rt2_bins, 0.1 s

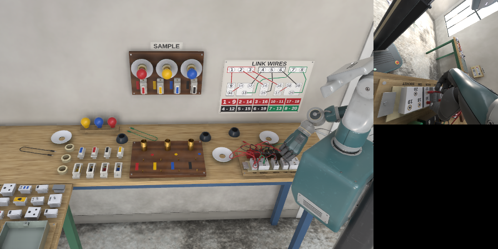R 324 -237 918, 33 16 -93, -34 94 4, 1, tips 18 36 106, 18 59 108, 6 44 74, -10 40 66, -21 39 59. Base. Camera -173 772 1916, 59 -51 -63, -63 -77 3

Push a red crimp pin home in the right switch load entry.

0 128 127 127 121 147 129 254 128 128 128 128 128 128 128 128 128 128 128 128 128 128 128 128 128 128
